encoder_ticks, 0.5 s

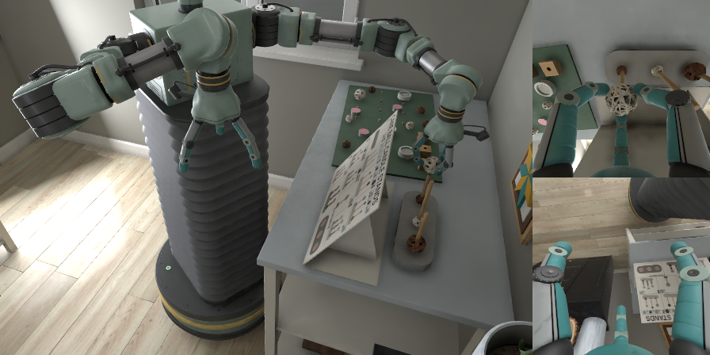R joints 105 37 -77 111 -119 133 119, 424 -157 371, 0 0 -100, 0 100 0, 142, tips 0 -82 147, 71 41 147, -71 41 147. L joints 87 50 -89 70 -125 106 -40, 574 411 175, 0 0 -100, 90 -44 0, 42, tips 0 29 146, 24 -14 146, -26 -15 146. Torso joints 396. Base. Camera 1017 -458 857, -63 44 -65, 58 82 0
3243,2469,1167,3316,689,3561,3407,142,0,-82,147,71,41,147,-71,41,147,3036,2618,1031,2845,628,3252,1597,42,0,29,146,24,-14,146,-26,-15,146,396,0,0,2048

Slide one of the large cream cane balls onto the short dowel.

3243,2469,1167,3316,689,3561,3407,142,0,-82,147,71,41,147,-71,41,147,2946,2600,1050,2811,635,3158,1625,27,0,19,143,12,-7,141,-13,-6,140,396,0,0,2048
